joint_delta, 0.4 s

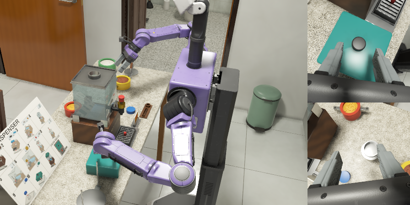R joints 121 86 64 134 68 63 0, 477 -232 244, 53 36 -76, 56 -83 -1, 66. L joints 133 118 39 130 77 81 -79, 368 296 122, 22 -60 -77, -94 -34 0, 56. Torso joints 818. Base. Camera -56 1389 1206, 16 -80 -57, -97 -23 5

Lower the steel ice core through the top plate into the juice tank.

R473511467473470458509500 L498501503501499502499500 B500500500
